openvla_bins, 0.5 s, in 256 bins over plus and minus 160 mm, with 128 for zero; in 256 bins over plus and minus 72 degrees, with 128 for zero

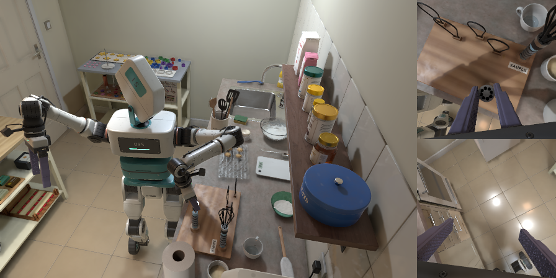R -628 144 1056, -5 95 30, -69 -25 68, 128. L -56 292 1247, 25 70 66, 30 60 -74, 29. Base. Camera 1193, 4 -79 -61

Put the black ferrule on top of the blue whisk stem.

128 128 128 128 128 128 255 126 133 131 128 127 128 35 128 128 128
